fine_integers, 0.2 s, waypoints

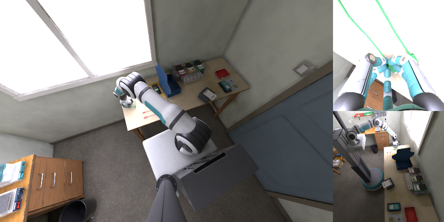R 676 243 869, 13 -5 -99, -92 36 -14, 17, tips 0 -15 145, 12 -4 143, 13 12 145, -12 12 145, -12 -4 143. Base. Camera 2 161 1824, 41 -21 -89, -44 -90 0
67638,24288,86864,-17202,25268,-1732,1656,0,-1453,14465,1216,-408,14329,1273,1178,14475,-1236,1160,14504,-1177,-410,14325,0,0,0

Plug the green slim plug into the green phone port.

67589,24386,89614,-17112,25356,-1811,112,0,-1504,14477,1116,-407,14329,789,1100,14278,-749,1048,14286,-1243,-409,14325,-1,0,2
